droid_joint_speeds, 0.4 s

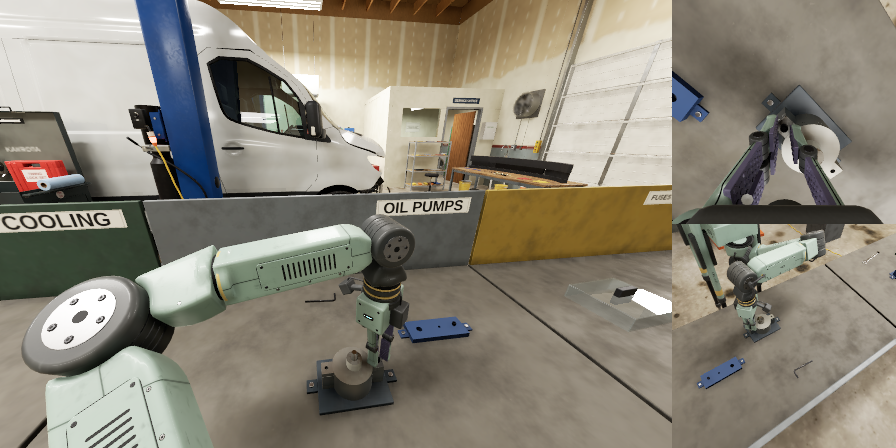R joints -43 112 68 121 60 95 -126, 555 -152 71, 0 0 -100, -67 74 0, 14. Torso joints 576. Base. Camera 248 -16 466, 92 -16 -35, -17 -98 0

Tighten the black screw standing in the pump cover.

[-0.01, 0.01, 0.00, 0.00, -0.01, -0.01, -0.09, 1.00, 0.001, 0.000, 0.000, 0.000]
